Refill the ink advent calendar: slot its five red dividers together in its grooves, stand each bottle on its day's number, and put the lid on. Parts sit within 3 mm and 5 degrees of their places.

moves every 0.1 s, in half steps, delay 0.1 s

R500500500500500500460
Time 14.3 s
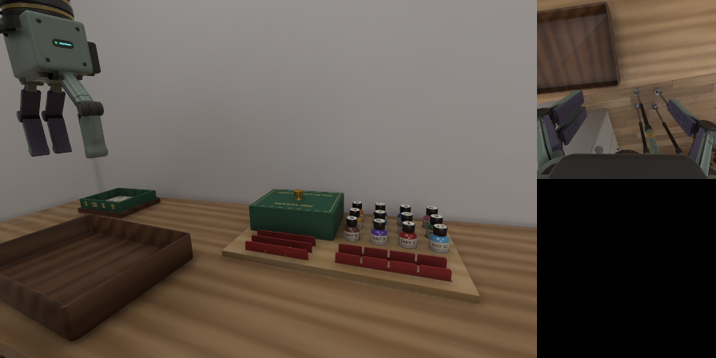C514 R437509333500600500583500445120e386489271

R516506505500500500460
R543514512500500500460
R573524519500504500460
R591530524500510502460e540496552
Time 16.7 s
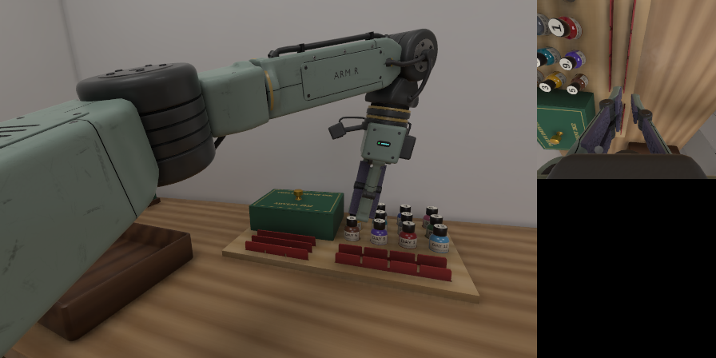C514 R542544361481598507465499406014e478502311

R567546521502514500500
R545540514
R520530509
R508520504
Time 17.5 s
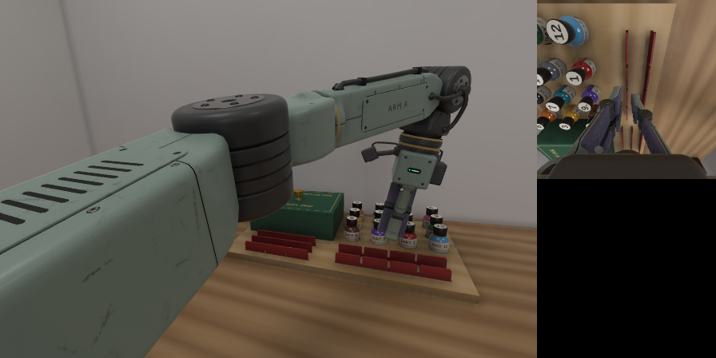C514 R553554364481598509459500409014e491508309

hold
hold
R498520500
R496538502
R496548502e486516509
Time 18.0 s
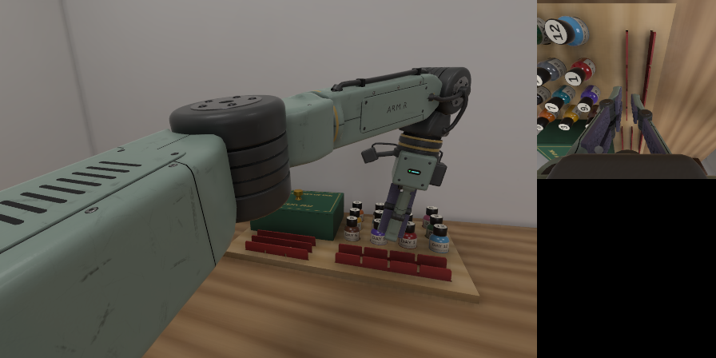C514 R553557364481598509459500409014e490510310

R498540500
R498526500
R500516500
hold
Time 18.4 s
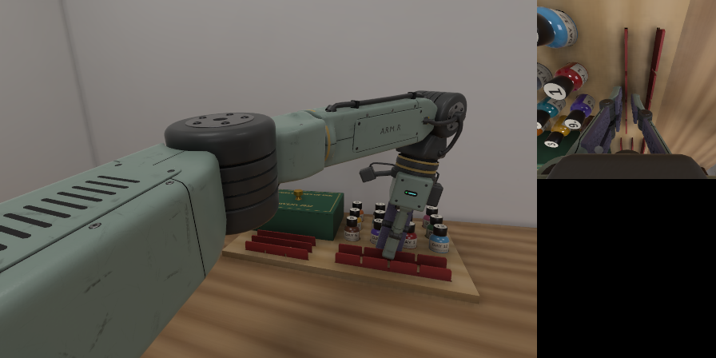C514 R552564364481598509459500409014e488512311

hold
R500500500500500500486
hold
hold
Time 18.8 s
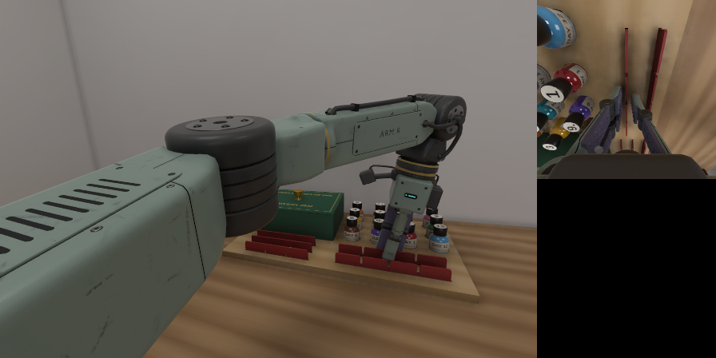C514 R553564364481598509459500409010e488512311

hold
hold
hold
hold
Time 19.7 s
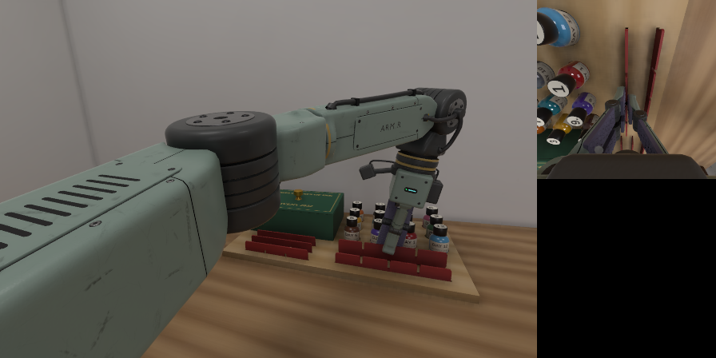C514 R552558364481598509459500409002e489509310

R457412518
R433428529500502500500e458458502
R410460538500506500500e429472515
R400484541500510500500e415486520
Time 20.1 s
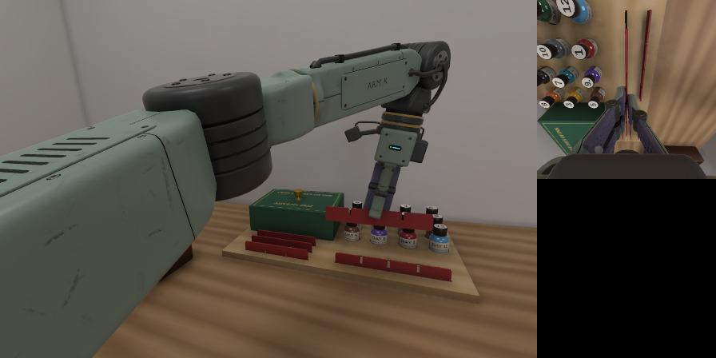C514 R542542369482598509458501409002e481501310

R396500545500512502500e411496518
R400500543500512500500e419494512
R414500536498510500500
R431500527
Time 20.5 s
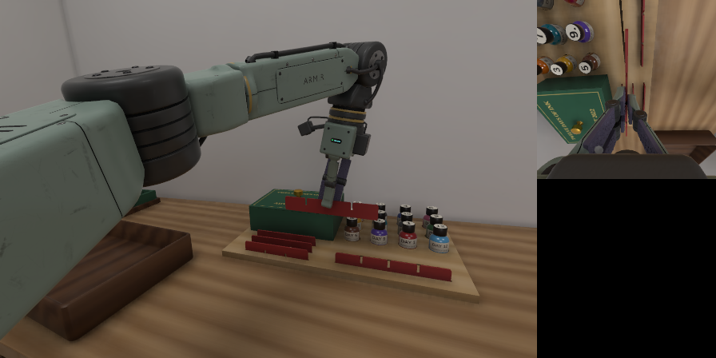C514 R521541378482598511451501413002e464500313

R463500514
hold
hold
hold
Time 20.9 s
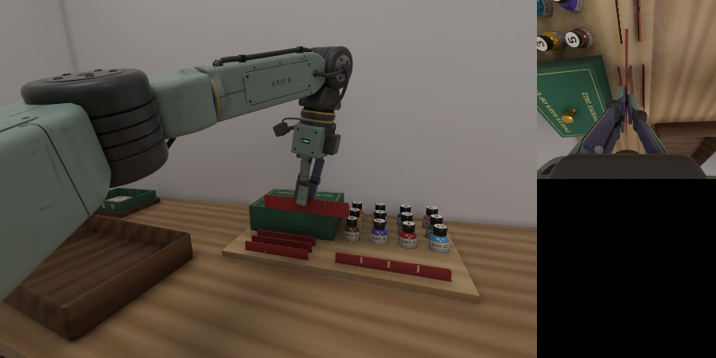C514 R515541380482598510449500414002e461500314

hold
R500490500e498488500
R500478500e498476500
R500468500e498468500
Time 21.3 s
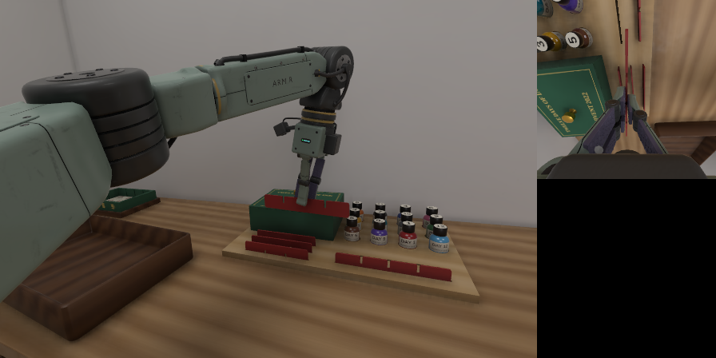C514 R515540380482598510449500414002e461498314

R500476500e502474500
R500488500
hold
hold
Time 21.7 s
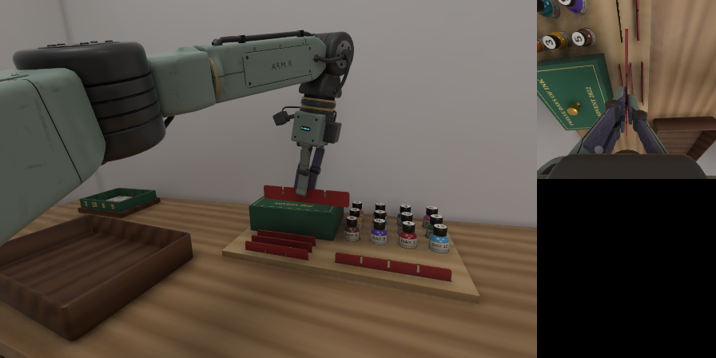C514 R515536380482598510449500414002e461495314

hold
hold
B501503501
B504508503
B507513506
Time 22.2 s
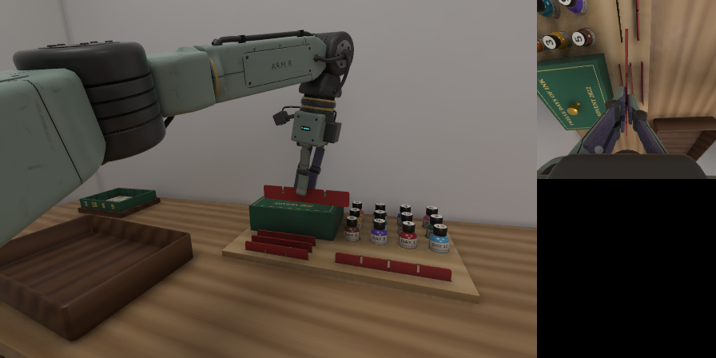C514 R514536381482598510450500414002e460495315

R498502502500500500500 B509517508
B511522510
B512526511
R500500502 B514531514
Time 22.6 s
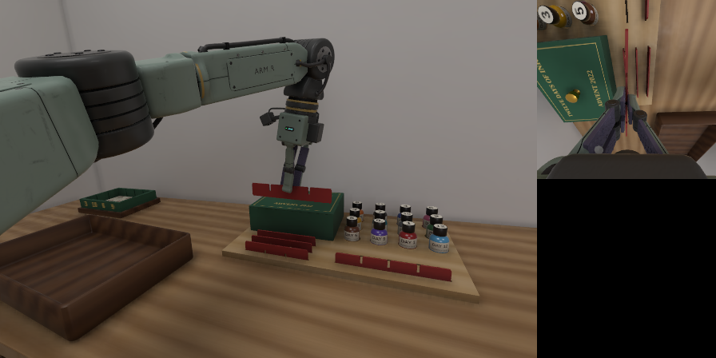C514 R505536390482598510452500412002e451494324

B516534515
B518537516
B520540518
B520543519
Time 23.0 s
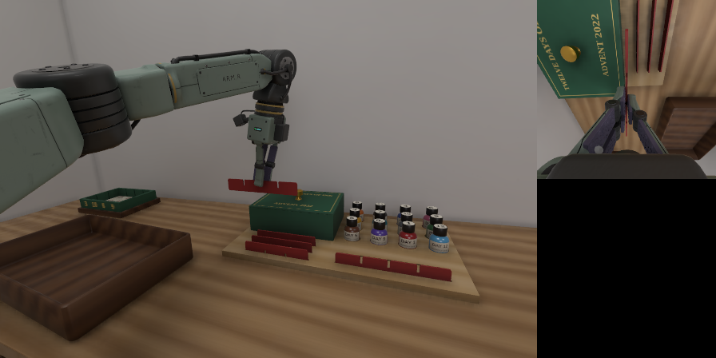C514 R487536407481598509456500410002e436495340

B521544519
B522546520
B522546521
B521546521
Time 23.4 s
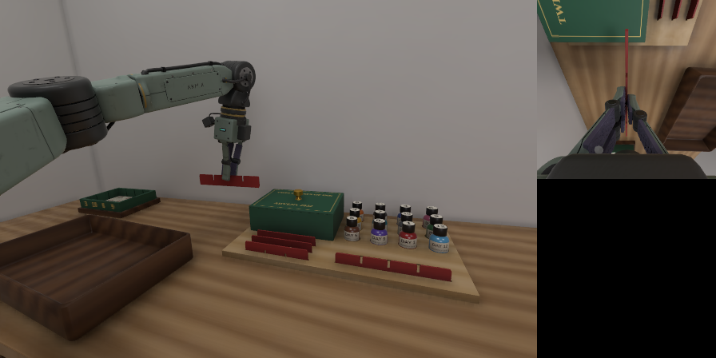C514 R463536428481598508461500408002e416495358

B521545520
B521545519
B521543519
B520542518
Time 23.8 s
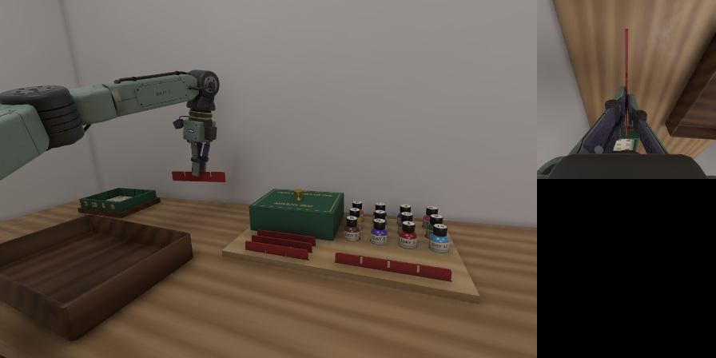C514 R438536448481598507466500406002e395495374

B519539517
B517536516
B516532515
B514529513
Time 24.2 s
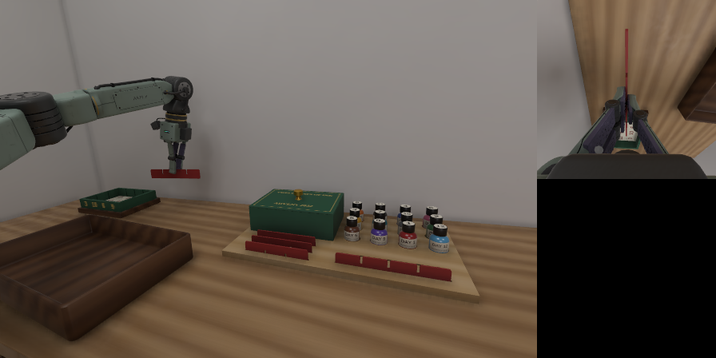C514 R416536463480598506471500404002e377495387

B512524511
B510521509
B507516507
B505511505
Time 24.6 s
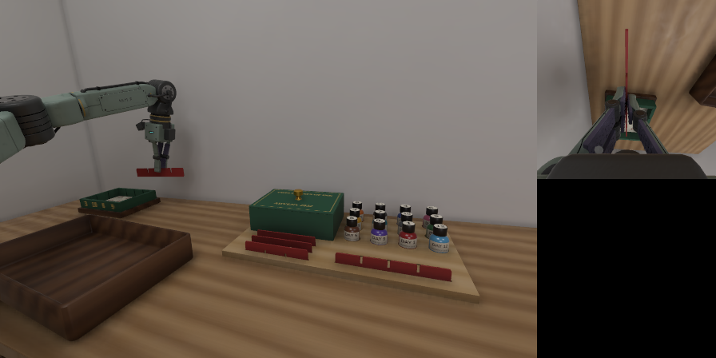C514 R402536472480598505474500404002e367495394

B503505503
hold
hold
hold
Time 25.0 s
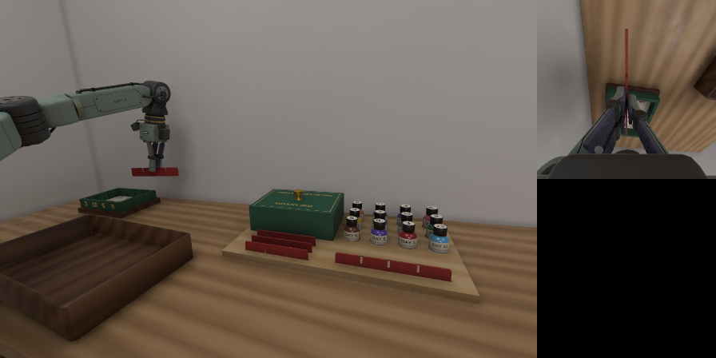C514 R399536474480598505474500403002e365495395

hold
hold
R475506511
R447510522
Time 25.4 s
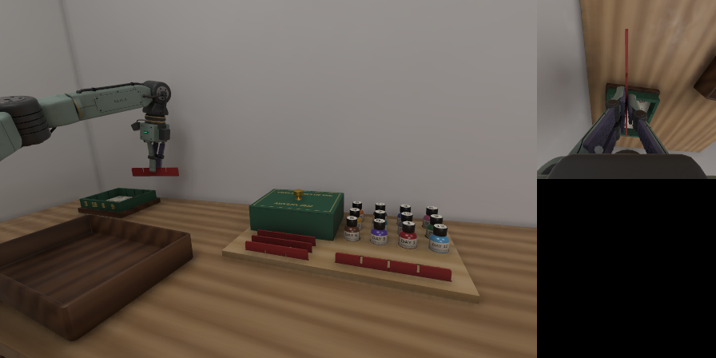C514 R397536474480598505474500403002e365495395

R418516532500504500500
R404520540500510500500
R396526543500512500500e482516499
R398528543502512500500e486514499
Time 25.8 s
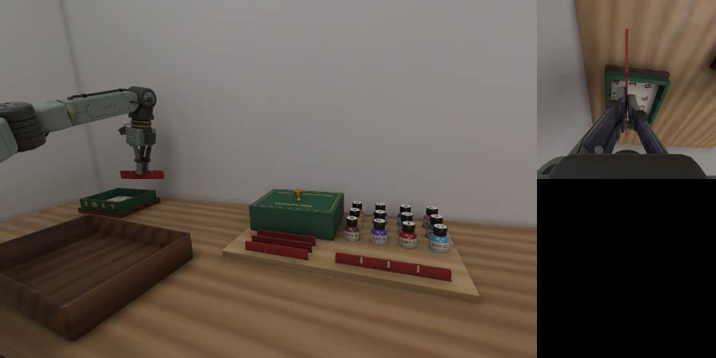C514 R379540482481598505469499405002e361498395

R406532540502510502500e496518502
R418538534502508502500
R443538525
R467532514
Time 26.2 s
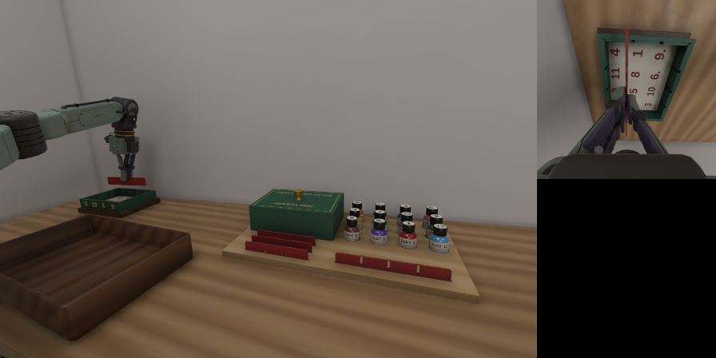C514 R362547489481598507464500407002e361503396

R488522507
R496512502
R500508500
R500506500
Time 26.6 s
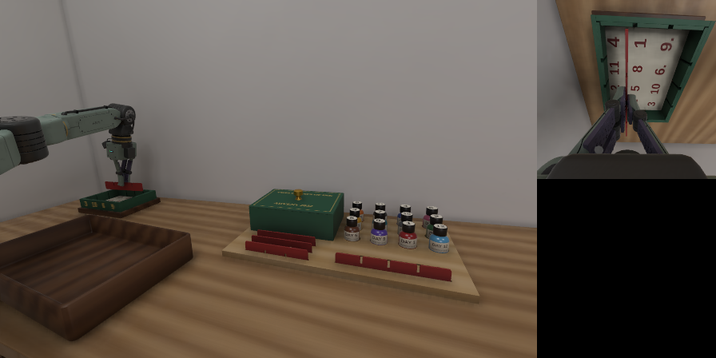C514 R360551490480598508464500407002e360504397

hold
hold
hold
R502500496500504500500
R502500490500506500500
